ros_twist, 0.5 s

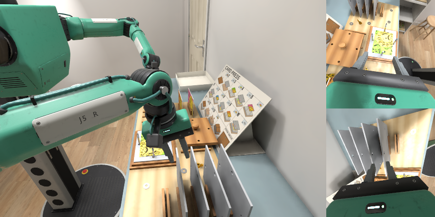R 607 -409 1022, 26 1 -97, -97 -1 -26, 32. L 539 -13 979, 0 -70 -72, -100 0 0, 75. Base. Camera 575 -731 1360, 0 86 -51, 100 -5 -7

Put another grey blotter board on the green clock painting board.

right_twist: {linear: {x: 0.007, y: -0.081, z: -0.025}, angular: {x: 0.01, y: 0.44, z: 0.00}}
right_gripper: {position: 0.032}
left_twist: {linear: {x: 0.000, y: 0.000, z: 0.000}, angular: {x: 0.00, y: 0.00, z: 0.00}}
left_gripper: {position: 0.075}
cmd_vel: {linear: {x: 0.000, y: 0.000}, angular: {z: 0.000}}
